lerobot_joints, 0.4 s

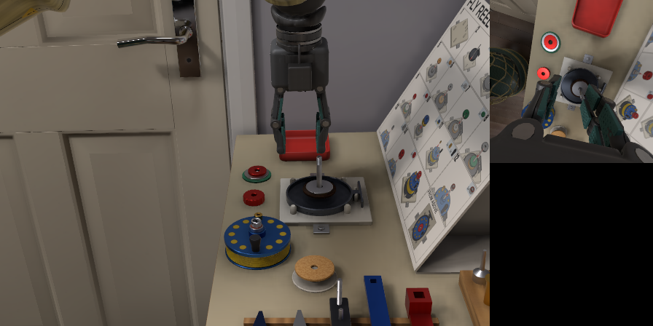R joints 117 7 56 83 -57 -66 -12, 788 124 112, 0 1 -100, 95 -30 0, 46. Torso joints 565. Camera 522 -711 548, 18 86 -48, 97 -24 -6
{"j1.pos": 117.3, "j2.pos": 7.0, "j3.pos": 56.1, "j4.pos": 83.2, "j5.pos": -56.8, "j6.pos": -66.5, "j7.pos": -11.8, "grip.pos": 41, "t1.pos": 565.4}

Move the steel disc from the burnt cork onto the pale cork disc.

{"j1.pos": 116.0, "j2.pos": 9.1, "j3.pos": 54.7, "j4.pos": 82.9, "j5.pos": -58.0, "j6.pos": -65.8, "j7.pos": -14.0, "grip.pos": 41, "t1.pos": 565.1}
